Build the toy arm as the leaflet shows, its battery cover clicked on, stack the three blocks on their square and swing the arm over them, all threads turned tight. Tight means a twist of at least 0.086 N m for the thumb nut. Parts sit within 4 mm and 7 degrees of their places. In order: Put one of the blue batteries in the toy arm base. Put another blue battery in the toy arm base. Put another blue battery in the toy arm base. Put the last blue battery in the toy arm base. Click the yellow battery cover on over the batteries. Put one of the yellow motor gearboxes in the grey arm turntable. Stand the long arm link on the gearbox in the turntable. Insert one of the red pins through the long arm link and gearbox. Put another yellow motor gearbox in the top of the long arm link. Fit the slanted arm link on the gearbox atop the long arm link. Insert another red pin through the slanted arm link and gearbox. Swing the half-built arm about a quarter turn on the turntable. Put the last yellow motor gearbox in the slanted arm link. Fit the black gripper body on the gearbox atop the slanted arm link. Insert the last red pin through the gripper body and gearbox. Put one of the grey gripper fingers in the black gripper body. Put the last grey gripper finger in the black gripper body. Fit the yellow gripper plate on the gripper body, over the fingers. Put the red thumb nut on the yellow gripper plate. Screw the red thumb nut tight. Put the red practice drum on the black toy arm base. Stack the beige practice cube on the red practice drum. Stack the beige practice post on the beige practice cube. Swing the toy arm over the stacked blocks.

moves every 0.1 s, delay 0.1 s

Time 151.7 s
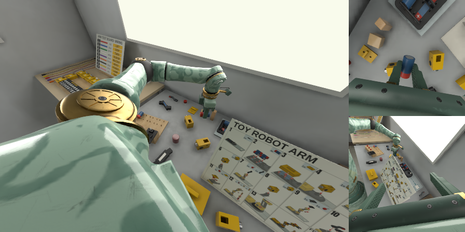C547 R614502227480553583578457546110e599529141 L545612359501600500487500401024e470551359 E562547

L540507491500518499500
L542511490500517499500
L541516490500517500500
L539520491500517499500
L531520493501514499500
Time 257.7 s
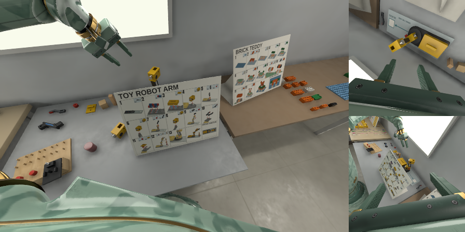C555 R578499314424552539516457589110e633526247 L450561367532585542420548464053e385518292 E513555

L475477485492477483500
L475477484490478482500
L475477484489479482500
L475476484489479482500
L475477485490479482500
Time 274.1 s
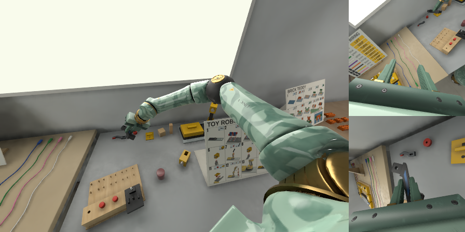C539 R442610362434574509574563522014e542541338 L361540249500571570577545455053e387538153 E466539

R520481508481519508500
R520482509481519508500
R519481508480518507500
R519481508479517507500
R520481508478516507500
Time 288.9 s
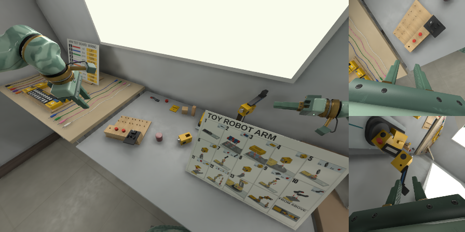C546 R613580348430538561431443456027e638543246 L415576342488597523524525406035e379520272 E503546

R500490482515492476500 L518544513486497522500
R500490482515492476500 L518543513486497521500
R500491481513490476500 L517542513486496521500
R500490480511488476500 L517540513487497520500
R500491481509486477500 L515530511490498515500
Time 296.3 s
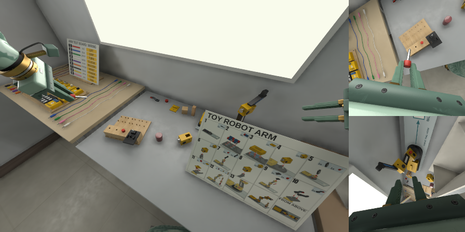C546 R612567322462570560477556420027e641539217 L407560336513590541550529418017e368529252 E503546

L489453489511499478500
L491463492508499482500
L494475494506499488500
L497487497503500494500
L499495499501500498500
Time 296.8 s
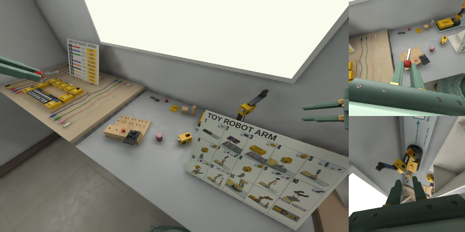C546 R612567322462571560477556420027e641539217 L402538331542571556561524424017e365535239 E503546

hold
hold
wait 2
L500500500
L500501500
hold
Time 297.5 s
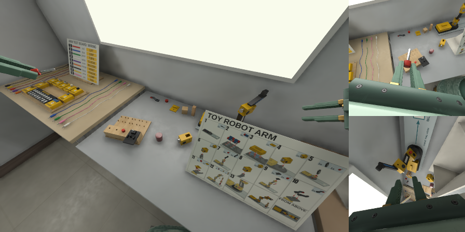C546 R612567322462571560477556420027e641539217 L402537331543570557561523425017e365535239 E503546

hold
hold
B500499498
B500498490
L501499500 B500497480
B500496470
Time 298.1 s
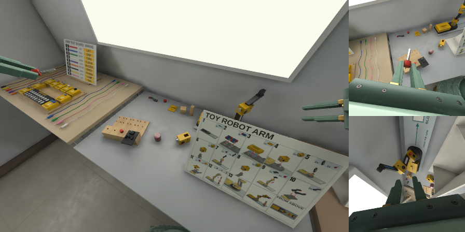C546 R612567322462571560477556420027e641539218 L402537331543570557562523425017e364535237 E503546

B500495461
B500493452
B500492443
B500491437
B500490430
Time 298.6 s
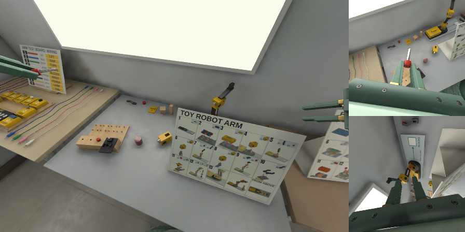C546 R612567321462571560477556420027e640539221 L402537331543570557561523425017e363535235 E503546

B500490427
B499489423
B499489423
B500489421
B500489423
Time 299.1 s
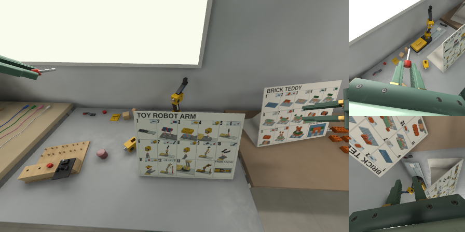C546 R612567322462571560477556420027e640539221 L402537331543570557561523425017e363535235 E503546

B500489426
B500490431
B500491436
B500492443
B500493452
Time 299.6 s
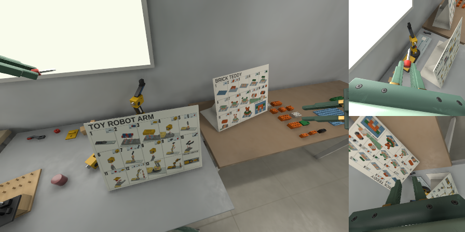C546 R612567321462570560477556420027e640539220 L402537331543570557561523425017e363535236 E503546

B500494460
B500496469
B500497479
B500499490
hold
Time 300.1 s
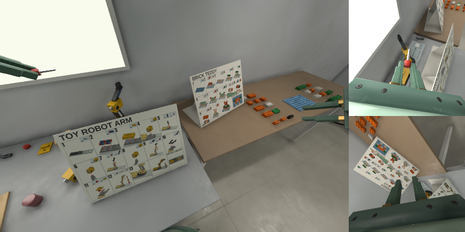C546 R612567322462570560477556420027e641539218 L402537331543570557561523425017e364535238 E503546

hold
hold
hold
L507488505497493500500
L514477511493486500500
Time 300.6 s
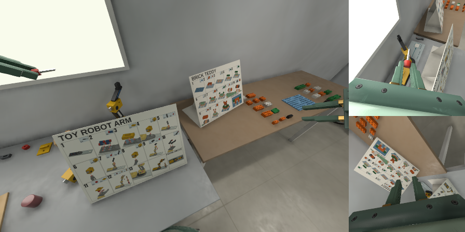C546 R612567322462571560477556420027e641539217 L402537331542570557563523426017e365535239 E503546

L524475517491482500500
L531478522491479500500
L535485525493475500500
L536492527494473500500
L538497528495472500500
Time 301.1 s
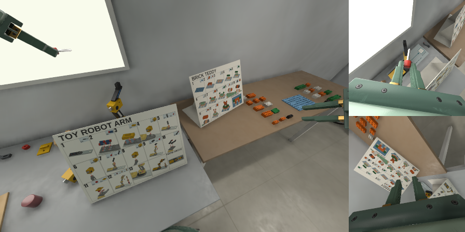C546 R612567322462571560477556420027e641539217 L418526343520579558588512453017e371521257 E503546

L539501528495473501500e536468541
L539504527495473501500
L538507526496472500500
L532517522498472500500
L525526518500472501500
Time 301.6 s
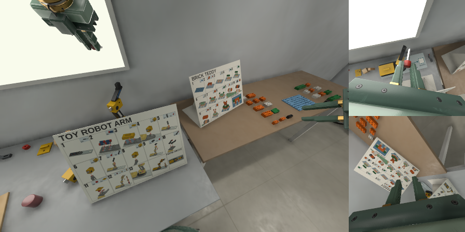C546 R612567322462571560477556420027e641539217 L439528358490585552599510503017e392506280 E503546

L517537513504473502500
L511544508507473503500
L506549504508473504500
L504551502507474504500e524515519
L503551502507475503500e526513517
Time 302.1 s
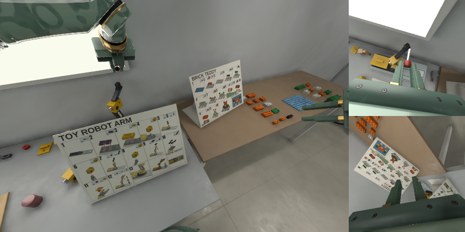C546 R612567322462571560477556420027e641539217 L446551364460579546584511553017e409508294 E503546

L502552501507475503500e532512517
L503551500507475503500e535519518
L504551499507475503500e538525518
L504550500507475503500e538529515
L503546500507477503500e536534513
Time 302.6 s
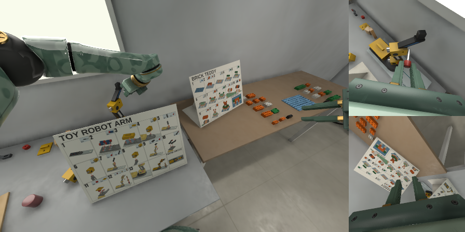C546 R612567322462571560477556420027e641539217 L448578365438572532552507585017e427519304 E503546

L503535499506482503500e528529507
L503525498504488502500
L502512499502494500500
L500504499
hold
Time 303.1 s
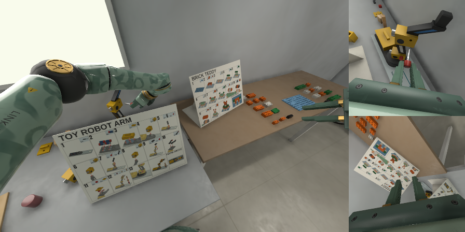C546 R612567322462571560477556420027e641539217 L449595364428567517524500597017e441532308 E503546

hold
L491499502500500501500
L483499505500499501500
L483500504
L487500502
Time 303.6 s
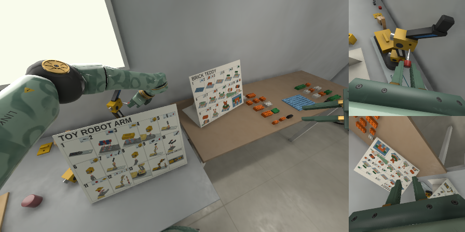C546 R612567322462571560477556420027e641539217 L445595366427566517523501597017e438532308 E503546

L490499502
L492499502
L494499501
hold
hold
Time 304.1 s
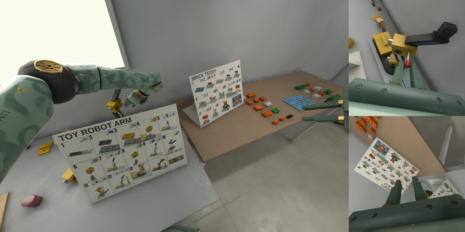C546 R612567322462571560477556420027e641539217 L440595367427566517523501597017e435532308 E503546

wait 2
L497499500500500500496
L494499501500500500509
L493499502
L492499501
L492499501
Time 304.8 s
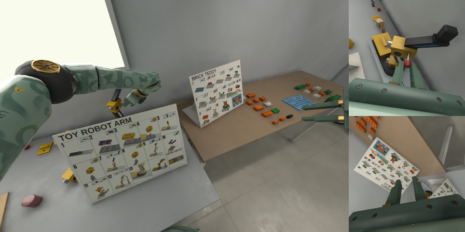C546 R612567322462571560477556420027e641539217 L438595367427566517523501597017e434532308 E503546

L492499501
L493499501
L493499501
L492499502
L493500502
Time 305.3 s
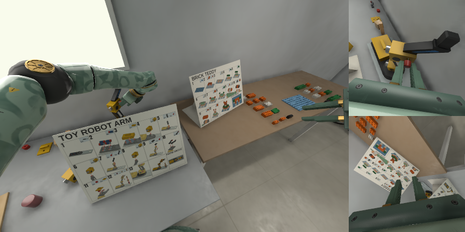C546 R612567322462571560477556420027e641539217 L434595368427566517523501597017e431532307 E503546

L496500500
hold
L498500500
hold
hold
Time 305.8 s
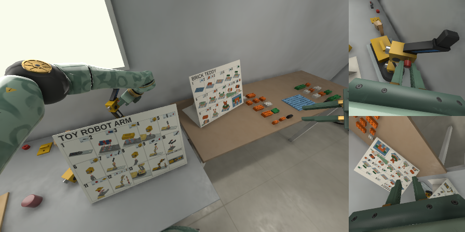C546 R612567322462571560477556420027e641539217 L432595369427566517523501597017e430532307 E503546

L497499500
L494499501
hold
L497500500
hold
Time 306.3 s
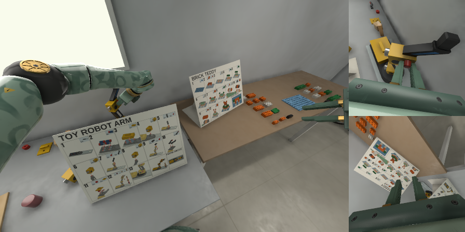C546 R612567322462571560477556420027e641539217 L430595369427566517523501597017e429532307 E503546

hold
L499500500500500500513
hold
hold
hold
hold
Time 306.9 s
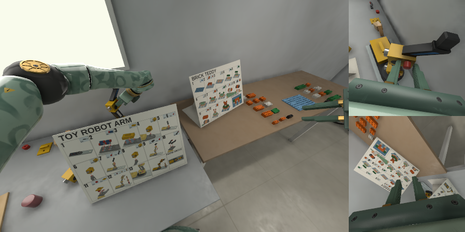C546 R612567322462571560477556420027e641539217 L430595369427566517523501597030e429532307 E503546

hold
L508491497500500500534
L516483494501499500500
L514484491504494496500
L506488490507488491500
L499492490509483487500
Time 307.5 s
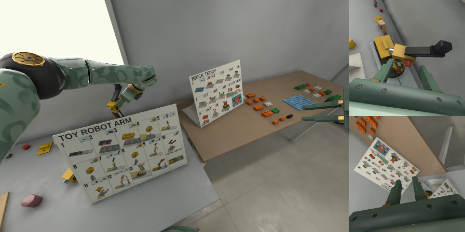C546 R612567322462570560477556420027e641539217 L435590367428568516519497598064e430528307 E503546

L497494489511480485500
L497495489511479485500
L496495488511479485500
L495495489512480485500
L495495489511480485500
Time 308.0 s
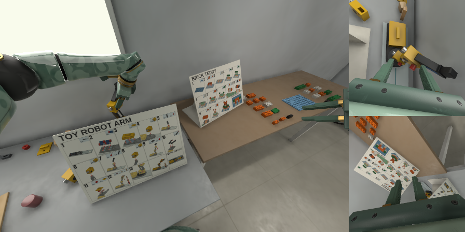C546 R612567322462570560477556420027e641539217 L434586360447584508475476594064e418527303 E503546

L496495489509478485500
L496495489507477486500
L496494488505477487500
L495494487503476488500
L496494488502475487500
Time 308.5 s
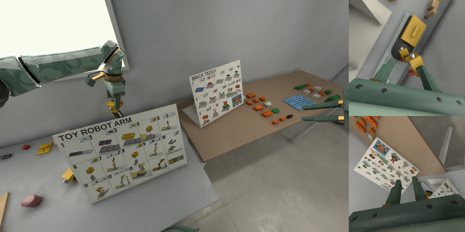C546 R612567322462570560477556420027e641539217 L432583354468595503433475570064e404530298 E503546

L496494490502475487500
L496495491502475487500
L496495495502477488500
L495496502502479489500
L493496511501482491500
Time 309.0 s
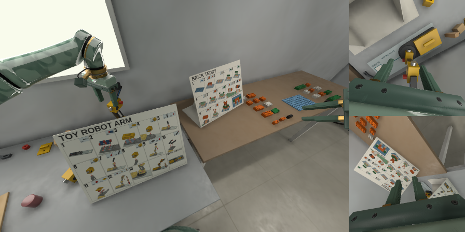C546 R612567322462571560477556420027e641539217 L429580351492600498405493530064e395534292 E503546

L491498523501490495500
L490501533
L492502532
L494501524
L497500512
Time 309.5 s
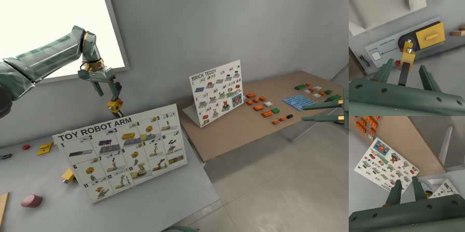C546 R612567322462571560477556420027e641539217 L425580364499600498401500517064e401535296 E503546

hold
hold
hold
hold
hold
L499510496500501499500
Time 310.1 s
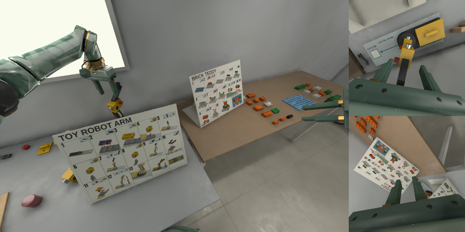C546 R612567322462571560477556420027e641539217 L424580366499600499402499518064e404535298 E503546

L499520492
L499525491500501499500
L499525491500502499500
L500521493
L499518496
